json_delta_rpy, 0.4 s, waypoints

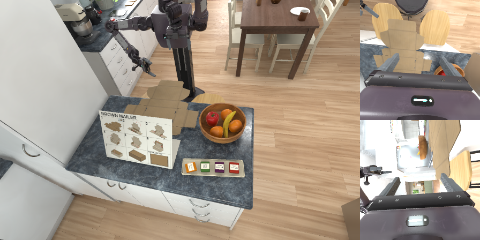R 378 -115 999, 54 84 0, 0 0 -100, 110. L 486 162 1258, 0 0 -100, 0 100 0, 110. Base. Camera 1482 475 1885, -57 -23 -79, -22 97 -13

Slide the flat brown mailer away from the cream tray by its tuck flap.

{"right": {"position": {"x": 5.8, "y": 8.4, "z": -65.5}, "grip": 0.64}, "left": {"position": {"x": 28.6, "y": -35.9, "z": -35.9}, "rotation": {"roll": -4.5, "pitch": -0.8, "yaw": -18.0}, "grip": 0.64}}
